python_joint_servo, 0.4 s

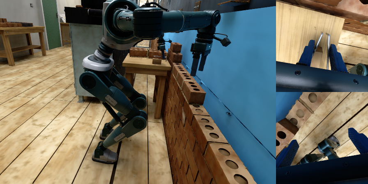R joints 86 73 -79 113 -89 97 -107, 402 -343 806, 0 0 -100, -54 -84 0, 110. L joints 88 100 -105 108 82 -59 9, 358 515 694, 26 0 -97, -1 -100 -1, 33. Torso joints 210. Base. Camera 154 -1032 979, -1 92 -40, 100 4 7
right.servo_j([1.494, 1.266, -1.387, 1.966, -1.548, 1.685, -1.871])
right.gripper.move(0.110)
left.servo_j([1.528, 1.738, -1.829, 1.877, 1.435, -1.026, 0.162])
left.gripper.move(0.033)
torso.move(0.210)
base.move(0.000, 0.000, 0.000)

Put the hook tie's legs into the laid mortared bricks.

left.servo_j([1.527, 1.598, -1.735, 2.058, 1.340, -1.159, 0.499])
left.gripper.move(0.021)
